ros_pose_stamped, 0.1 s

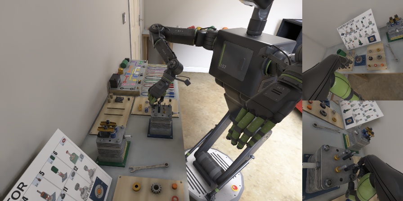R 427 -128 114, 9 -15 -98, 94 35 3, 12, tips 17 28 106, 18 66 107, 7 43 74, -10 41 66, -22 40 59. L 405 344 339, 0 0 -100, -100 0 0, 96, tips 15 12 123, 21 -106 124, 4 -106 125, -13 -107 122, -28 -104 102. Base. Camera 780 530 652, -36 -74 -56, -90 43 2
right_pose: {position: {x: 0.4272, y: -0.1278, z: 0.1136}, orientation: {x: 0.567, y: 0.818, z: -0.038, w: 0.082}}
right_gripper: {position: 0.0121}
right_thumb: {thumb_x: 0.0169, thumb_y: 0.0278, thumb_z: 0.1062}
right_index: {index_x: 0.0176, index_y: 0.0662, index_z: 0.1075}
right_middle: {middle_x: 0.0066, middle_y: 0.0435, middle_z: 0.0737}
right_ring: {ring_x: -0.0096, ring_y: 0.0406, ring_z: 0.0657}
right_little: {little_x: -0.0218, little_y: 0.0398, little_z: 0.0587}
left_pose: {position: {x: 0.4047, y: 0.3442, z: 0.3391}, orientation: {x: 0.707, y: -0.707, z: 0.000, w: 0.002}}
left_gripper: {position: 0.0960}
left_thumb: {thumb_x: 0.0150, thumb_y: 0.0120, thumb_z: 0.1231}
left_index: {index_x: 0.0211, index_y: -0.1057, index_z: 0.1242}
left_middle: {middle_x: 0.0040, middle_y: -0.1062, middle_z: 0.1253}
left_ring: {ring_x: -0.0126, ring_y: -0.1069, ring_z: 0.1215}
left_little: {little_x: -0.0282, little_y: -0.1044, little_z: 0.1022}
base: {forward: 0.0000, left: 0.0000, turn_left: 0.000}

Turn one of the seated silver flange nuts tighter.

right_pose: {position: {x: 0.4258, y: -0.1267, z: 0.1131}, orientation: {x: 0.667, y: 0.740, z: -0.044, w: 0.076}}
right_gripper: {position: 0.0123}
right_thumb: {thumb_x: 0.0167, thumb_y: 0.0272, thumb_z: 0.1059}
right_index: {index_x: 0.0176, index_y: 0.0661, index_z: 0.1075}
right_middle: {middle_x: 0.0066, middle_y: 0.0436, middle_z: 0.0734}
right_ring: {ring_x: -0.0096, ring_y: 0.0406, ring_z: 0.0658}
right_little: {little_x: -0.0208, little_y: 0.0388, little_z: 0.0595}
left_pose: {position: {x: 0.4047, y: 0.3439, z: 0.3392}, orientation: {x: 0.707, y: -0.707, z: 0.000, w: 0.002}}
